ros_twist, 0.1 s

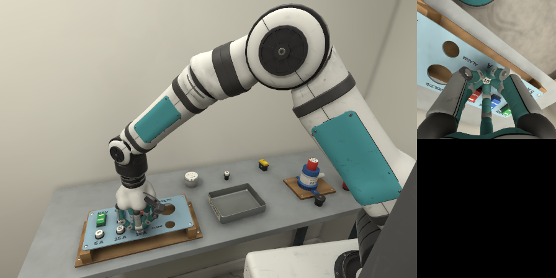R 371 457 66, 0 0 -100, 21 98 0, 13, tips 0 -14 146, 13 -4 146, 9 12 146, -9 12 146, -13 -5 146. Base. Camera -136 349 590, 88 -15 -46, -15 -99 2

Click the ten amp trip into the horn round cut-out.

twist: {linear: {x: 0.000, y: 0.000, z: 0.000}, angular: {x: 0.00, y: 0.00, z: 0.00}}
gripper: {position: 0.016}
thumb: {thumb_x: 0.000, thumb_y: -0.011, thumb_z: -0.003}
index: {index_x: 0.015, index_y: -0.007, index_z: -0.002}
middle: {middle_x: 0.009, middle_y: 0.021, middle_z: -0.002}
ring: {ring_x: -0.009, ring_y: 0.013, ring_z: -0.001}
little: {little_x: -0.016, little_y: -0.009, little_z: 0.000}
cmd_vel: {linear: {x: 0.000, y: 0.000}, angular: {z: 0.00}}
